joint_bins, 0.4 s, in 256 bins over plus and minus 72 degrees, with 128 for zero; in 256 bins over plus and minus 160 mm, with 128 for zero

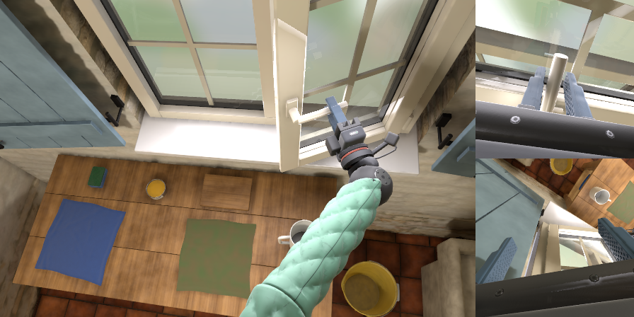R joints 9 142 14 93 144 -105 13, 525 -493 1868, 0 0 -100, 0 100 0, 110. L joints 133 3 -117 99 -152 59 29, 824 -287 1667, 94 -34 0, 0 0 -100, 26. Torso joints 945. Camera 529 90 2428, 39 -16 -91, -60 -79 -12

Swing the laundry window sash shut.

128 128 128 128 128 128 128 255 128 128 128 127 128 128 128 0 128
